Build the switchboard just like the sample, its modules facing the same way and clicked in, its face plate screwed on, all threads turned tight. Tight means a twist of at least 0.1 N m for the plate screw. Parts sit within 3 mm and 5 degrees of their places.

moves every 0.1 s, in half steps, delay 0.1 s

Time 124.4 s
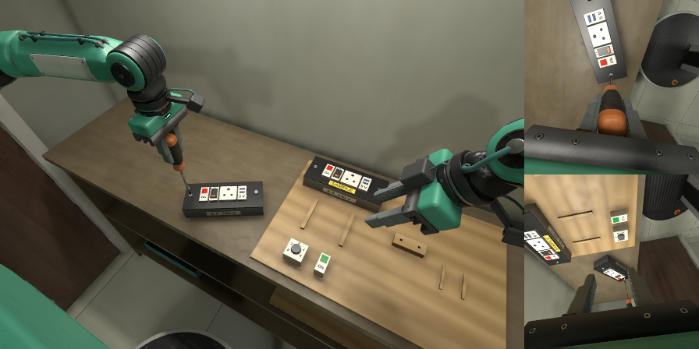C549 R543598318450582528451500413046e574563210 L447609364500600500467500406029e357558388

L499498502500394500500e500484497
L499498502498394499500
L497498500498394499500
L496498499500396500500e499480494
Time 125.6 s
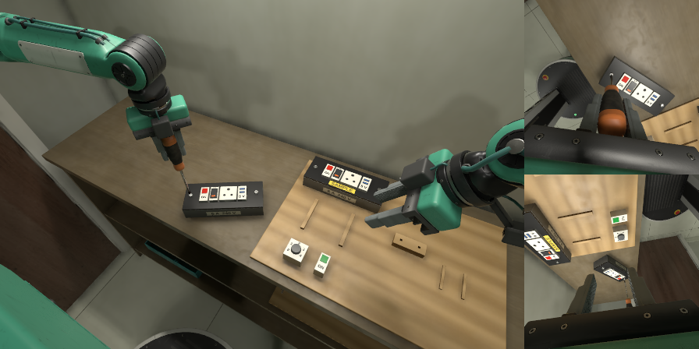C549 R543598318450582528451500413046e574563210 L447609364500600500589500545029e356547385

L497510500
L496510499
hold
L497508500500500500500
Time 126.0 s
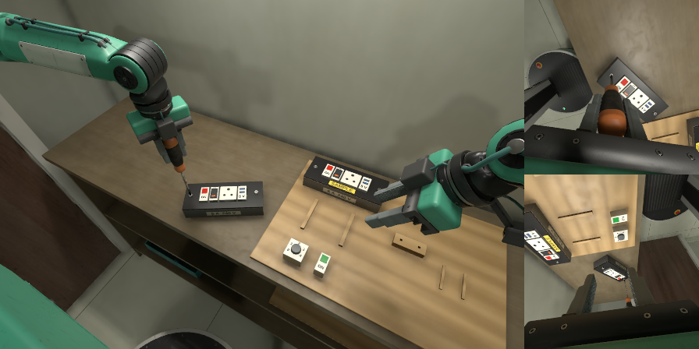C549 R543598318450582528451500413046e574563210 L447610364500600500584500554029e356547385

hold
hold
L497508500500544500500
L497508500500590500500e502522507
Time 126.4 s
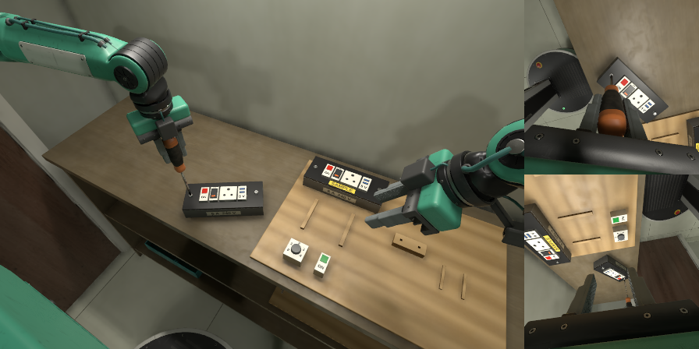C549 R543598318450582528451500413046e574563210 L447610364500600500584500554029e357547385

L497508500498608499500e502522507
L497508497500608497500e503522505
L497508497501608498500e502524507
L498508499500608500500e502524507
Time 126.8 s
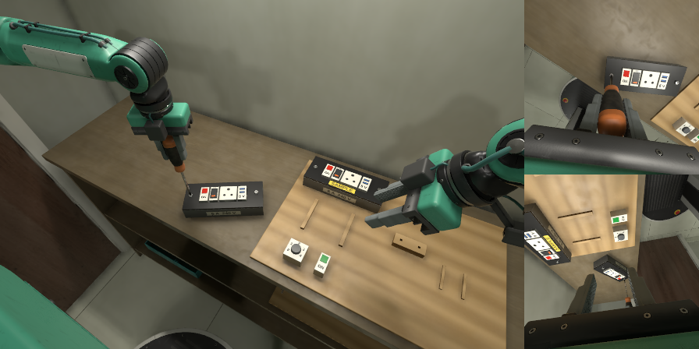C549 R543598318450582528451500413046e574563210 L447610364500600500599500485029e357550386

L498508499498608499500e502528507
L498508499498608499500e502528507
L497508497500608497500e502520504
L497508497500608497500
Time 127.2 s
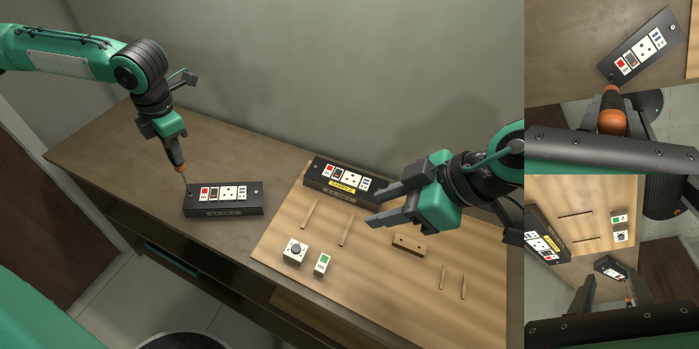C549 R543598318450582528451500413046e574563210 L447610364499600500558500418029e357554387

L497508497498610499500
L498508499498610499500
L497508497498608499500e499522504
L497508497498608499500e500516503
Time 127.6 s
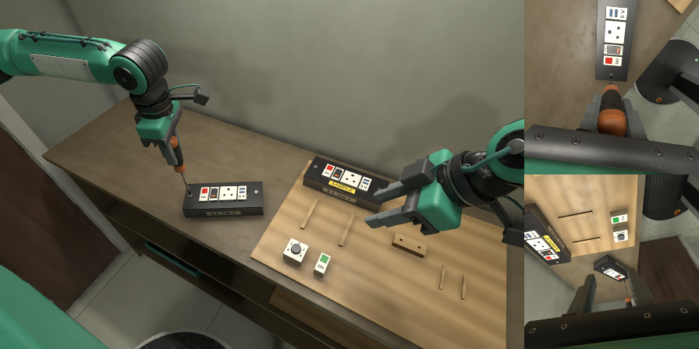C549 R543598318450582528451500413046e574563210 L447611364499600500481500402029e358558388

L497508497498608499500e500516503
L496508499498608499500
L496508499498608499500
L496508499498608499500
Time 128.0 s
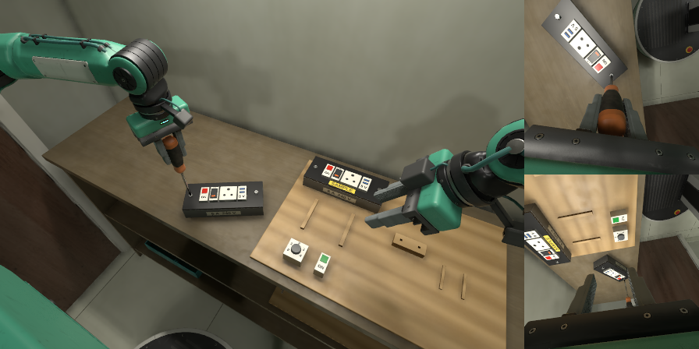C549 R543598318450582528451500413046e574563210 L447611364500600500416500445029e358561388

L496508499498610499500e502516501
L496508499498608499500
L496508499498608499500
L496508499498608499500
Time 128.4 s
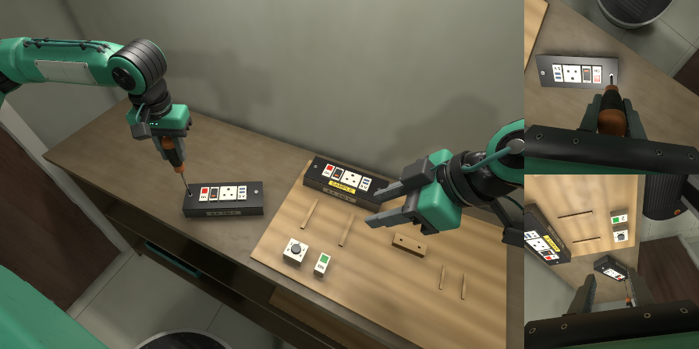C549 R543598318450582528451500413046e574563210 L447611364500600500402500522029e358564389

L497508500500608500500e500518503
L497508500500602500500e502512501
L497504500500564500500
L496500499
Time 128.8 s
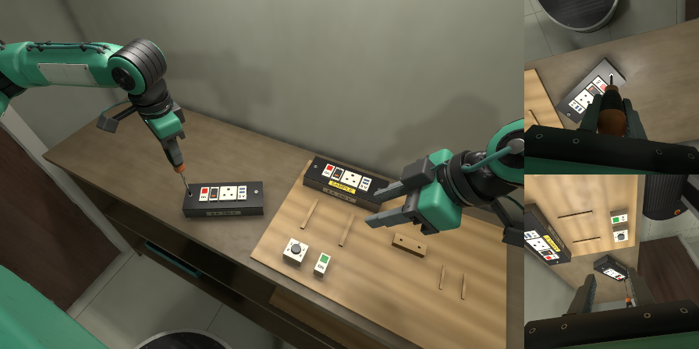C549 R543598318450582528451500413046e574563210 L447611364500600500447500585029e358567389

L496498499
L496494499500502500500
L497490497
L497490497500494500500
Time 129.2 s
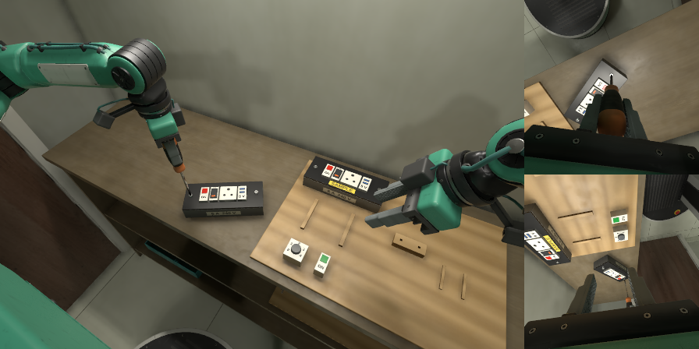C549 R543598318450582528451500413046e574563210 L446610364500600500455500590029e358567389

L498494499500456500500
L497496500500416500500e498486499
L498498499500398500500
L497498497500394500500
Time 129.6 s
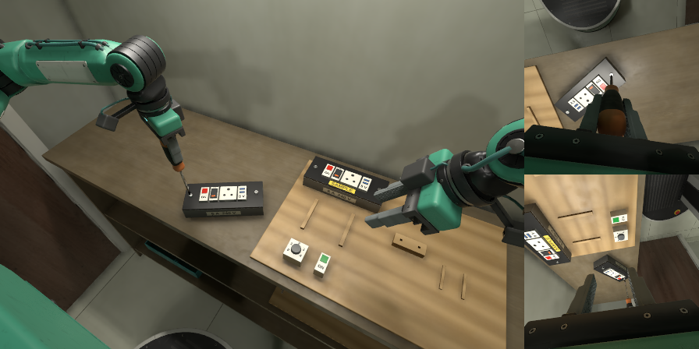C549 R543598318450582528451500413046e574563210 L447609364500600500429500571029e358565389

L497498497500394500500e498488499
L498498499500394500500
L498498499500394500500
L498498499500394500500e497482497
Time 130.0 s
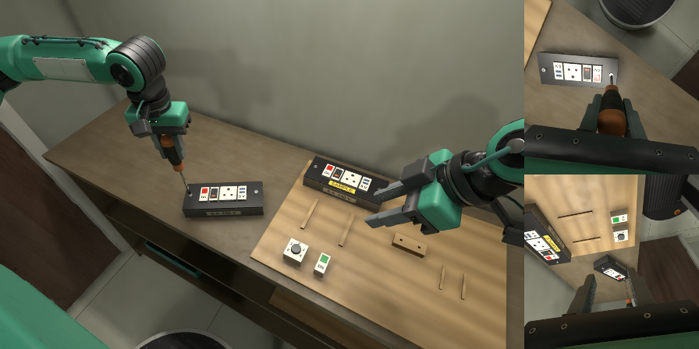C549 R543598318450582528451500413046e574563210 L447609364500600500400500499029e358562389

L497498500500394500500
L498498499500394500500
L498498499500394500500
L498498499500394500500e500484497
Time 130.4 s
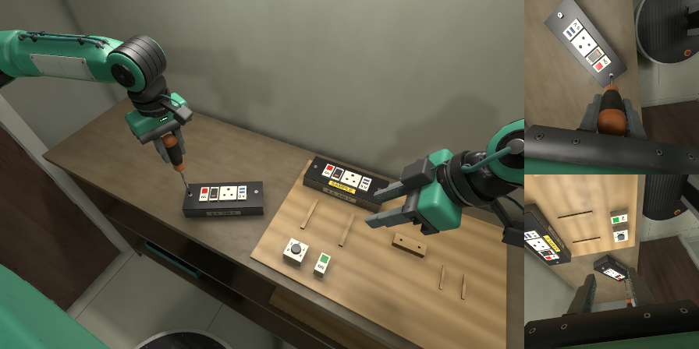C549 R543598318450582528451500413046e574563210 L447609364500600500431500427029e357559388

L497498500498394499500
L497498500500394500500e498482496
L497500500500394500500
L498498499500396500500
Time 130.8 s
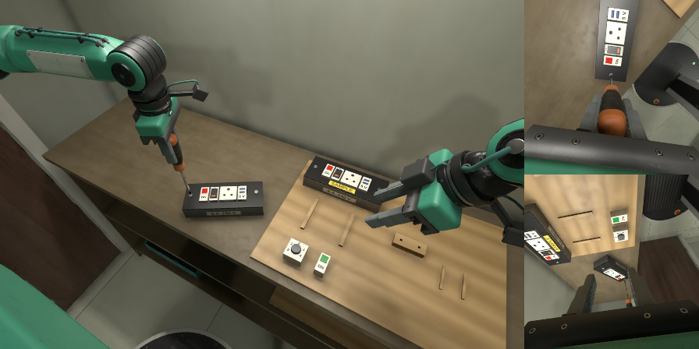C549 R543598318450582528451500413046e574563210 L447609364500600500505500400029e357555387

L497498500500396500500e501482496
L497498500500394500500
L497496500500394500500
L497498500500394500500e499480494
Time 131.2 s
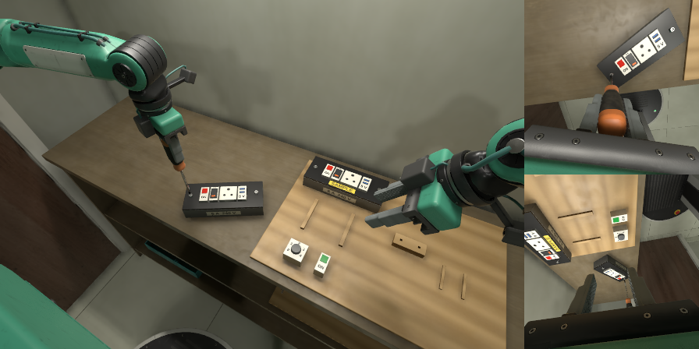C549 R543598318450582528451500413046e574563210 L447609364500600500575500434029e357551386

L497498500500394500500
L496498499500394500500
L496498499500394500500e499480494
L496500499500402500500
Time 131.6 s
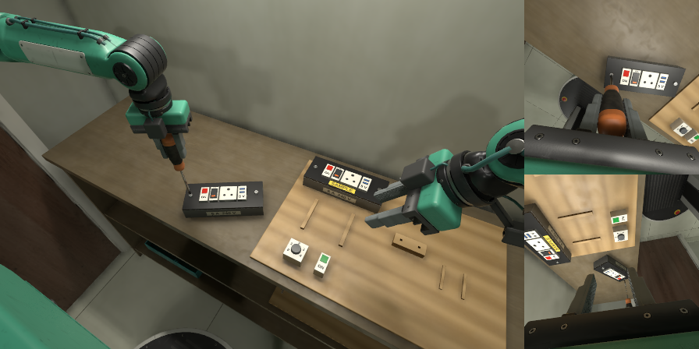C549 R543598318450582528451500413046e574563210 L447609364500600500600500507029e356547385

L497504497501438498500
L498508499
L497510500
L497510500500500500500
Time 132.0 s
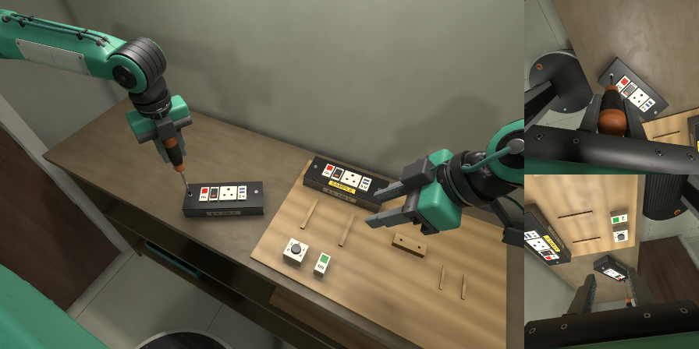C549 R543598318450582528451500413046e574563210 L447610364500600500585500552029e356545384

hold
L497508500
hold
hold
L497508500500544500500
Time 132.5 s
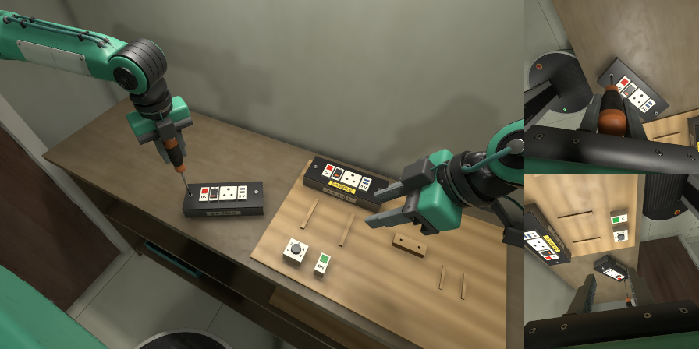C549 R543598318450582528451500413046e574563210 L447611364500600500585500552029e356545384

L498508499500590500500e505522507
L498508499500606500500e502520507
L498508499498608499500e502522507
L497508500498608499500e502526507
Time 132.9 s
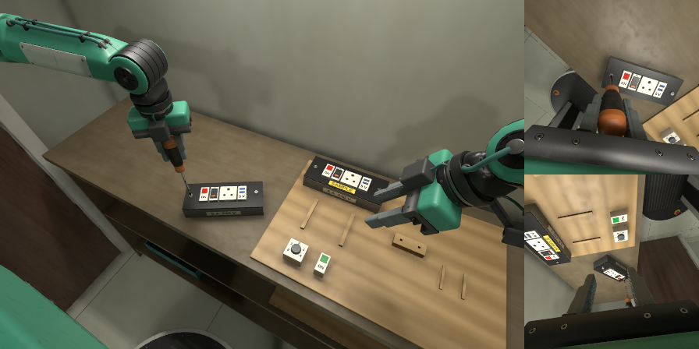C549 R543598318450582528451500413046e574563210 L447611364500600500600500503029e357548385

L498508499498610499500e502526507
L497508497498610499500e502526507
L497508497500608497500e503524505
L497508497500608497500e501524506
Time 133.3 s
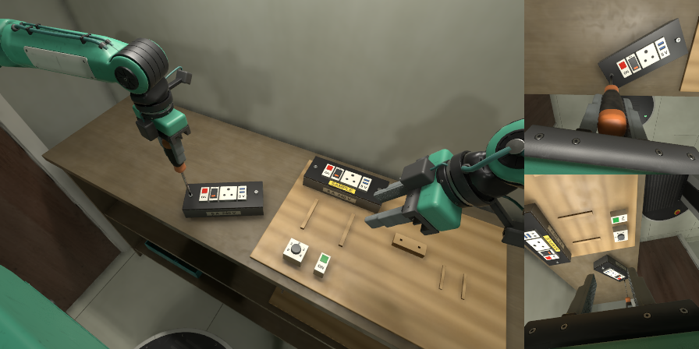C549 R543598318450582528451500413046e574563210 L447611364499600500571500430029e357552386

L497508497498608499500e503524505
L497508497498610499500e503526505
L497508497498608499500e501526506
L497508497498608499500e501526506
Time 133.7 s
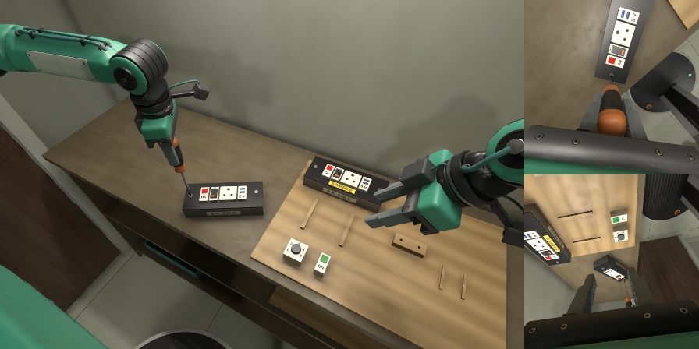C549 R543598318450582528451500413046e574563210 L447611364500600500500500400029e357555387

L497508497498608499500e502522504
L497508497498610499500e499522504
L497498500500486500500e503500500
hold
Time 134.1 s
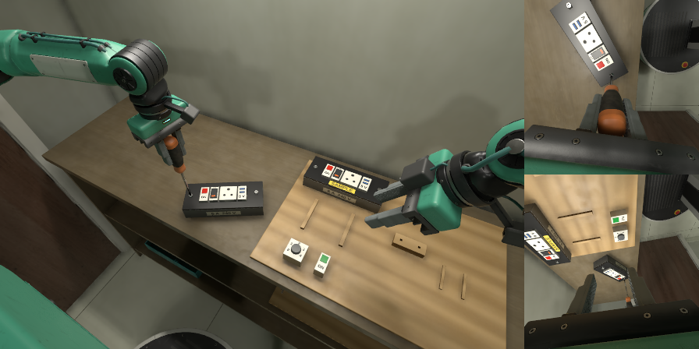C549 R543598318450582528451500413046e574563210 L447611364500600500429500430029e357558388

hold
hold
hold
L497504497
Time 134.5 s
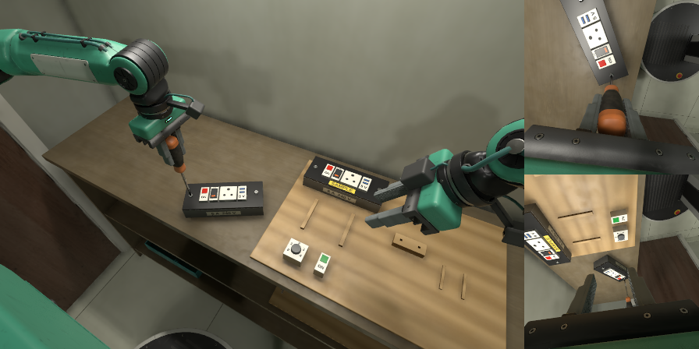C549 R543598318450582528451500413046e574563210 L447611364499600500449500414029e357558388

L497508497500506497500
L497508497500534497500
L497508497498558499500
L498508499498544499500
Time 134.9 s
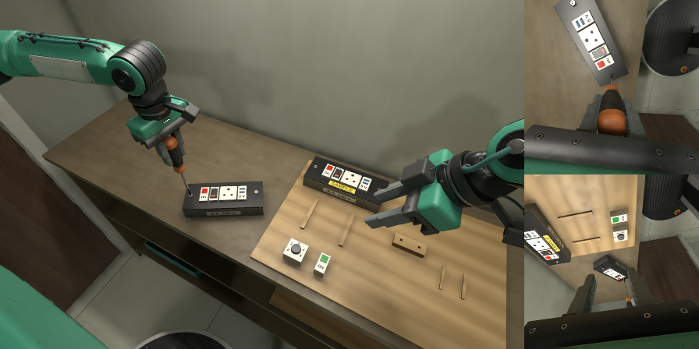C549 R543598318450582528451500413046e574563210 L447611364500600501436501423029e357558388

L498508499498518499500
hold
hold
L498506499498494499500
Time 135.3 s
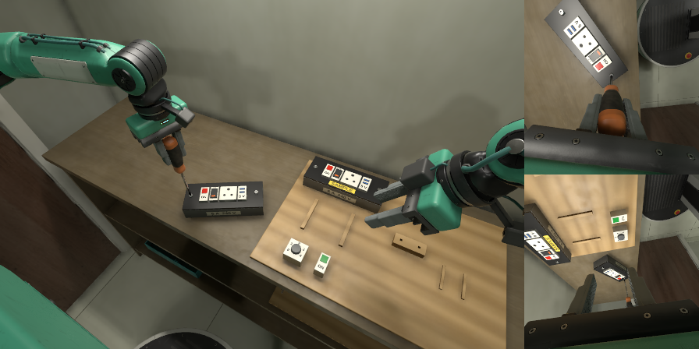C549 R543598318450582528451500413046e574563210 L447611364500600501427500432029e357559388

L498502499498484499500
L497494497498486499500
L498486496e500486497
L503478497500494500500e504484498
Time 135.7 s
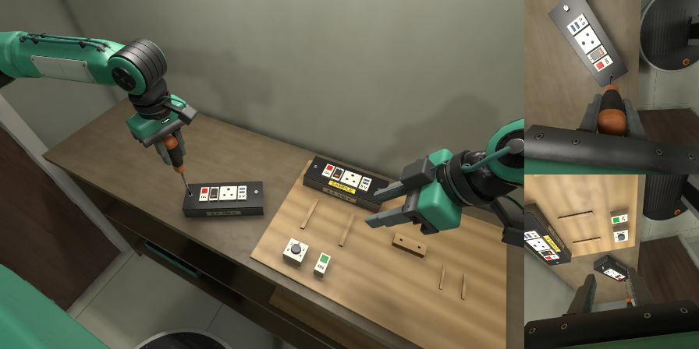C549 R543598318450582528451500413046e574563210 L447610364500600500433500426029e357559388

L507476498500486500500e508488499
L516480500500466500500e517486498
L524484499500446500500e528482497
L533488498500434500500e535484498
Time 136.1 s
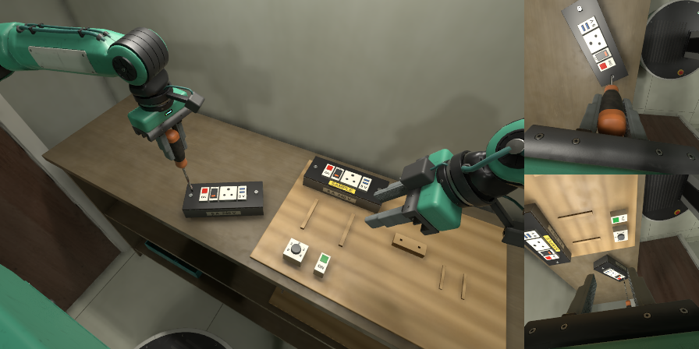C549 R543598318450582528451500413046e574563210 L450606364500600500448500415029e359555388

L538488501501428498500e539482496
L540490499501424498500e541482495
L540492499498422499500e541484495
L540494499498422499500e542482493
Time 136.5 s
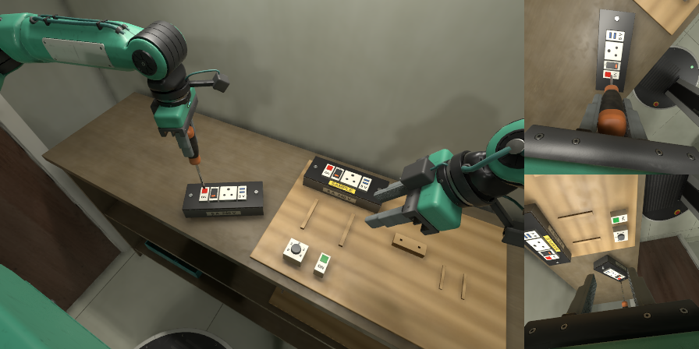C549 R543598318450582528451500413046e574563210 L459604364500600500501500400029e367551387

L541494500500422500500e540482492
L540496499500422500500e542484490
L540496499501422498500e539484491
L540494499501424498500e540484489
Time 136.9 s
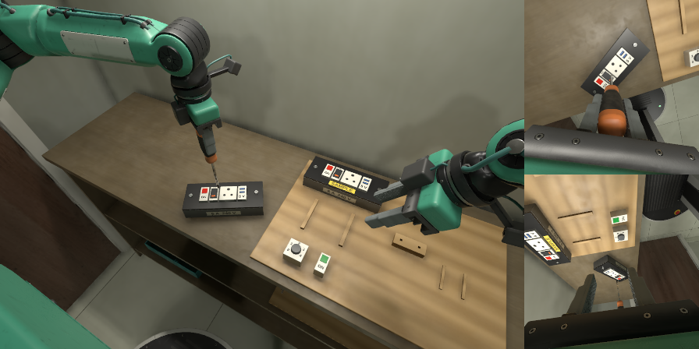C549 R543598318450582528451500413046e574563210 L468603364500600500557500418029e376547385

L540496499498424499500e541484487
L541498500498422499500
L540500502501422498500
L538500501501422498500
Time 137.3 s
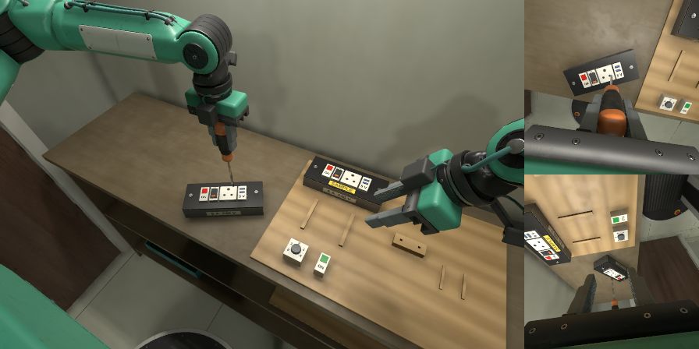C549 R543598318450582528451500413046e574563210 L478603365500600500593500463029e385543383

L537500499500422500500e540486483
L533502498500422500500e537486484
L530502499501424498500e533488485
L524504499500426497500e527490486
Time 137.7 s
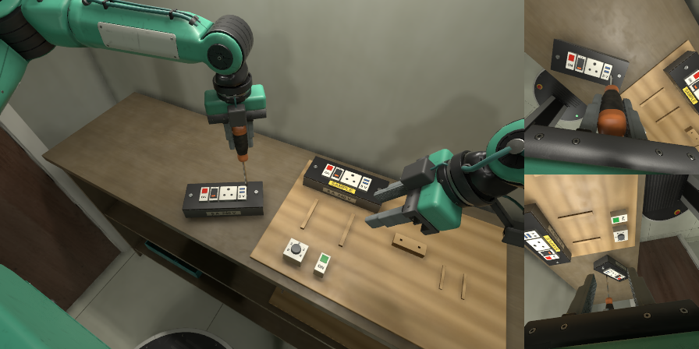C549 R543598318450582528451500413046e574563210 L486604365500600500598500520029e393540379

L517506501498430499500e523492488
L511508499500446500500
L506506499500462500500
L501504498501480498500
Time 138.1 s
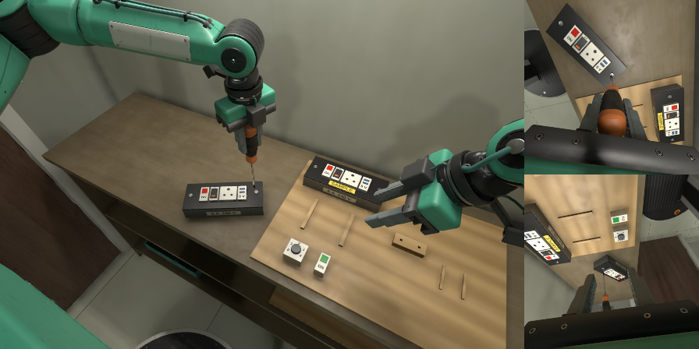C549 R543598318450582528451500413046e574563210 L490606365500600500579500562029e398538377

hold
hold
L500506497
L503514497499500502500
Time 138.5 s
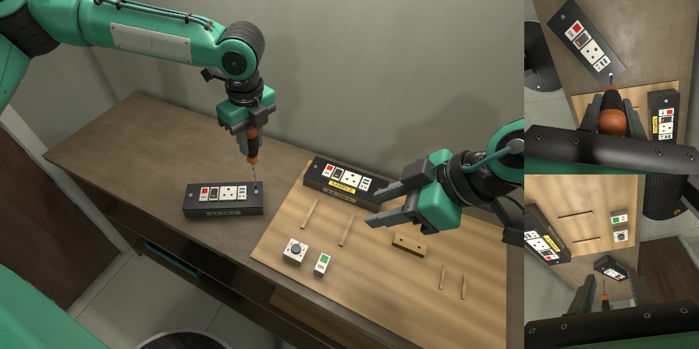C549 R543598318450582528451500413046e574563210 L490606365501600501575499566029e398538377

L500516497
L498514499
L496510499
L498506499
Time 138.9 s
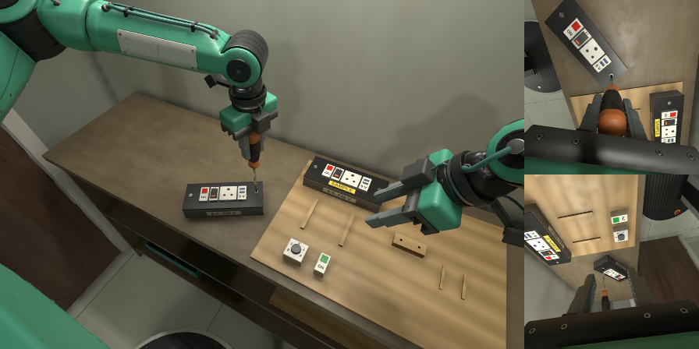C549 R543598318450582528451500413046e574563210 L491610365499600500575501566029e400540377

L497508500
hold
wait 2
L496506499
L496506499500508497500
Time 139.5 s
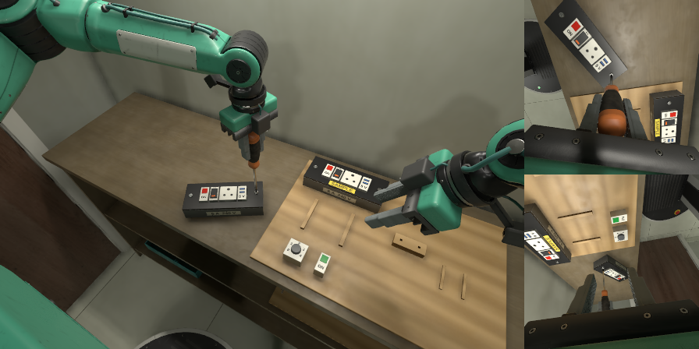C549 R543598318450582528451500413046e574563210 L491610365499600500575500566029e400540377

L496506499498546499500
L496506499500584500500e502524510
L496506499500602500500
L496506499500608500500e502528510
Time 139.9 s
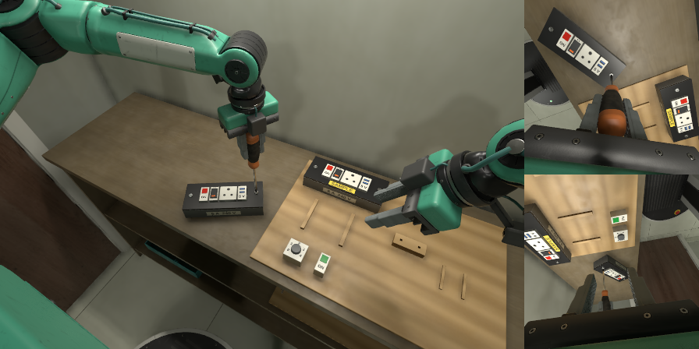C549 R543598318450582528451500413046e574563210 L491610365500600500592500539029e399542378

L496506499500608500500
L496506499500608500500e504528508
L496506499500608500500
L496506499500608500500e505526507
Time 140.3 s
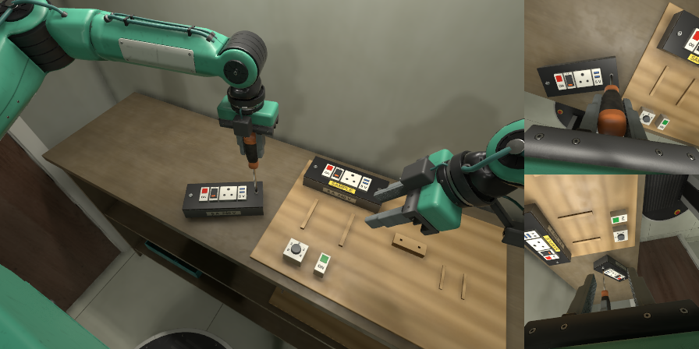C549 R543598318450582528451500413046e574563210 L491610364500600500592500461029e399547380

L496506499500610500500
L496506499500608500500e503522505
L496506499500608500500
L496506499500608500500
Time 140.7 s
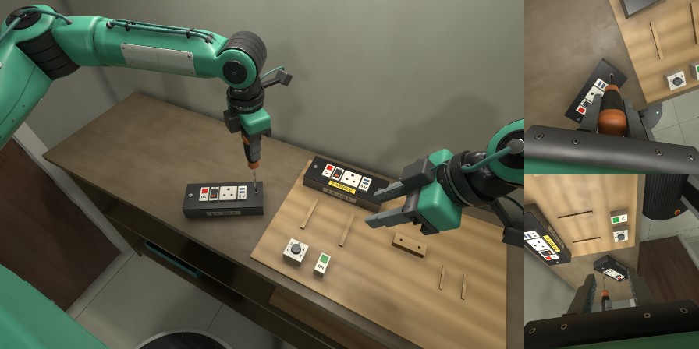C549 R543598318450582528451500413046e574563210 L491610364500600500535500406029e399551381

L497506500500606500500e505520504
L497506500500606500500
L496506499500608500500
L494506501500608500500e505522504
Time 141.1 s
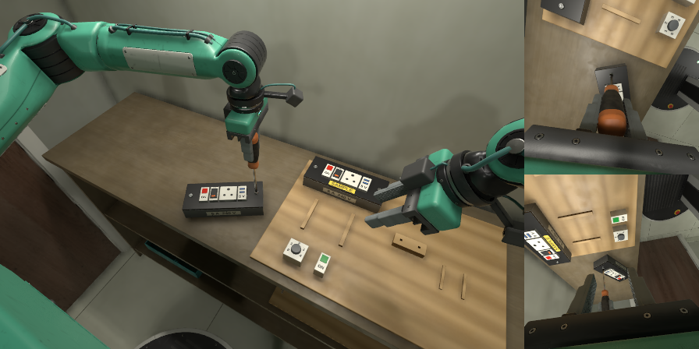C549 R543598318450582528451500413046e574563210 L491610364500600500458500409029e399555382

L496506502500608500500
L496506502500608500500e503518503
L497506500500608500500
L497506500502608501500e504516501
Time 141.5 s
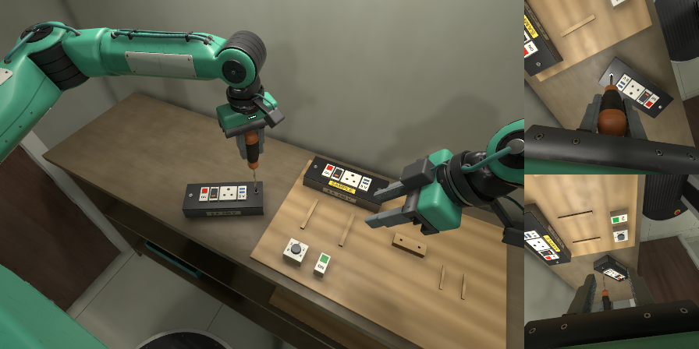C549 R543598318450582528451500413046e574563210 L490610365500600500405500468029e399558383

L497506500502610501500
L497506500500608500500e504514501
L497506500500608500500
L497504500501600498500
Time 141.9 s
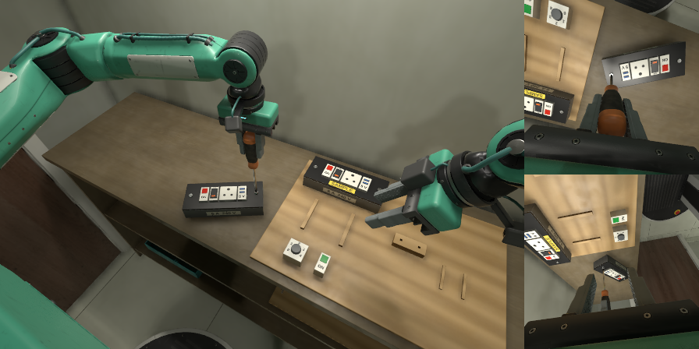C549 R543598318450582528451500413046e574563210 L491610365500600500411500546029e400561383

L496496499501564498500
L497486500500518500500
L497486500500460500500e503486497
L497492497500416500500e500484497
